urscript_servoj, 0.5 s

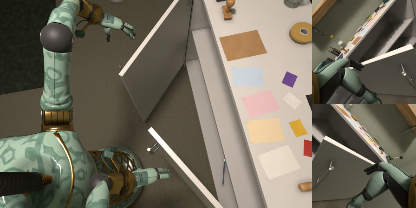R joints 148 5 63 137 83 64 -48, 316 -25 786, 11 -1 -99, 99 -6 11, 81, tips 13 -10 103, 18 89 104, 3 90 105. L joints 153 26 -79 90 -113 74 66, 275 478 825, 6 -2 -100, -99 11 -6, 81, tips 13 10 103, 18 -89 104, 3 -90 105. Torso joints 468. Camera 372 -27 1472, -1 32 -95, 99 -16 -6
servoj([2.5833, 0.0946, 1.0948, 2.3875, 1.4470, 1.1164, -0.8386]) # right
rq_move(0) # right
set_thumb([0.013, -0.010, 0.103]) # right
set_index([0.018, 0.089, 0.104]) # right
set_middle([0.003, 0.090, 0.105]) # right
servoj([2.6738, 0.4533, -1.3702, 1.5762, -1.9780, 1.2862, 1.1508]) # left
rq_move(0) # left
set_thumb([0.013, 0.010, 0.103]) # left
set_index([0.018, -0.089, 0.104]) # left
set_middle([0.003, -0.090, 0.105]) # left
set_torso([0.468])

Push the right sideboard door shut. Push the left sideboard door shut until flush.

servoj([2.4555, -0.0581, 0.9707, 2.2935, 1.2373, 1.1126, -0.6890]) # right
servoj([2.6142, 0.6873, -1.1713, 1.5288, -1.8823, 1.1204, 0.9592]) # left
